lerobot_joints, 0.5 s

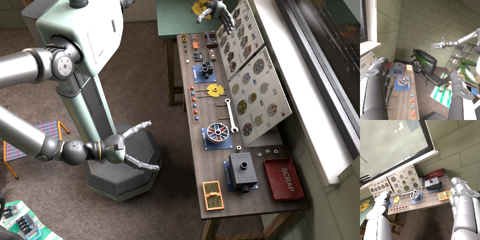R joints 12 126 -55 132 35 16 -156, 478 -345 407, 76 59 -29, 47 -79 -39, 126, tips 0 -75 145, 23 74 147, 0 74 147, -23 74 147. L joints -1 68 17 100 -60 56 148, 488 328 420, 27 -96 -7, -94 -28 20, 126, tips 0 76 145, 23 -74 147, 0 -74 147, -23 -74 147. Torso joints 791. Base. Camera 748 -751 1231, -21 54 -82, 93 37 0
{"right_j1.pos": 11.8, "right_j2.pos": 126.3, "right_j3.pos": -54.6, "right_j4.pos": 131.7, "right_j5.pos": 35.0, "right_j6.pos": 16.4, "right_j7.pos": -156.0, "right_grip.pos": 100, "right_thumb_x.pos": 0.0, "right_thumb_y.pos": -75.3, "right_thumb_z.pos": 145.1, "right_index_x.pos": 23.0, "right_index_y.pos": 73.6, "right_index_z.pos": 146.7, "right_middle_x.pos": 0.0, "right_middle_y.pos": 73.6, "right_middle_z.pos": 146.7, "right_ring_x.pos": -23.0, "right_ring_y.pos": 73.6, "right_ring_z.pos": 146.7, "left_j1.pos": -1.1, "left_j2.pos": 68.0, "left_j3.pos": 17.5, "left_j4.pos": 99.9, "left_j5.pos": -60.0, "left_j6.pos": 56.2, "left_j7.pos": 148.2, "left_grip.pos": 100, "left_thumb_x.pos": 0.0, "left_thumb_y.pos": 75.8, "left_thumb_z.pos": 144.9, "left_index_x.pos": 23.0, "left_index_y.pos": -74.1, "left_index_z.pos": 146.5, "left_middle_x.pos": 0.0, "left_middle_y.pos": -74.1, "left_middle_z.pos": 146.5, "left_ring_x.pos": -23.0, "left_ring_y.pos": -74.1, "left_ring_z.pos": 146.5, "t1.pos": 791.4, "forward.pos": 0.0, "left.pos": 0.0, "turn_left.pos": 0.0}

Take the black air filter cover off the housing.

{"right_j1.pos": 12.0, "right_j2.pos": 126.5, "right_j3.pos": -54.8, "right_j4.pos": 131.9, "right_j5.pos": 35.1, "right_j6.pos": 16.4, "right_j7.pos": -156.1, "right_grip.pos": 100, "right_thumb_x.pos": 0.0, "right_thumb_y.pos": -75.3, "right_thumb_z.pos": 145.1, "right_index_x.pos": 23.0, "right_index_y.pos": 73.6, "right_index_z.pos": 146.8, "right_middle_x.pos": 0.0, "right_middle_y.pos": 73.6, "right_middle_z.pos": 146.8, "right_ring_x.pos": -23.0, "right_ring_y.pos": 73.6, "right_ring_z.pos": 146.8, "left_j1.pos": -1.3, "left_j2.pos": 67.9, "left_j3.pos": 17.8, "left_j4.pos": 99.9, "left_j5.pos": -60.1, "left_j6.pos": 56.2, "left_j7.pos": 148.1, "left_grip.pos": 100, "left_thumb_x.pos": 0.0, "left_thumb_y.pos": 75.8, "left_thumb_z.pos": 144.9, "left_index_x.pos": 23.0, "left_index_y.pos": -74.1, "left_index_z.pos": 146.5, "left_middle_x.pos": 0.0, "left_middle_y.pos": -74.1, "left_middle_z.pos": 146.5, "left_ring_x.pos": -23.0, "left_ring_y.pos": -74.1, "left_ring_z.pos": 146.5, "t1.pos": 791.4, "forward.pos": 82.6, "left.pos": -129.5, "turn_left.pos": 6.2}
